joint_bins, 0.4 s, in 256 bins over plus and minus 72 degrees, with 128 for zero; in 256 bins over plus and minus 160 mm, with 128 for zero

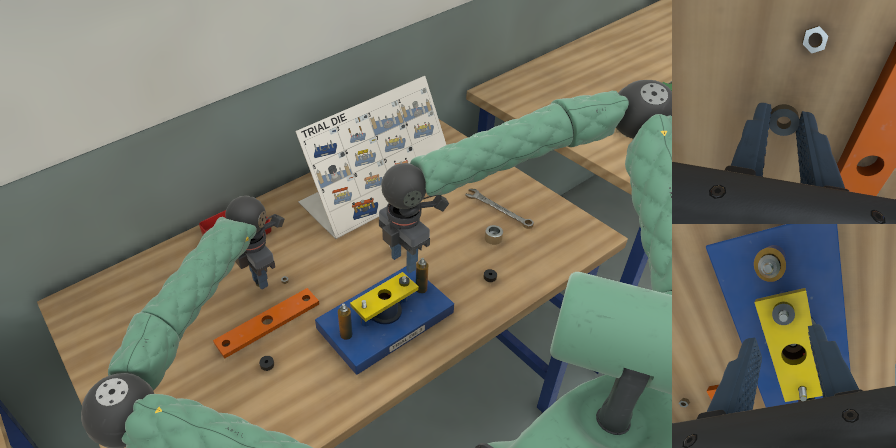R joints 117 29 -102 117 111 -82 -17, 614 14 169, 1 -1 -100, -98 -18 0, 40. L joints 96 49 -96 96 -87 89 -33, 829 289 39, 0 0 -100, -98 -18 0, 23. Torso joints 498. Base. Camera -199 480 1147, 68 -27 -68, -42 -91 -7

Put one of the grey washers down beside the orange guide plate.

128 128 128 128 128 128 128 93 127 128 125 128 127 125 128 0 128 128 128 128
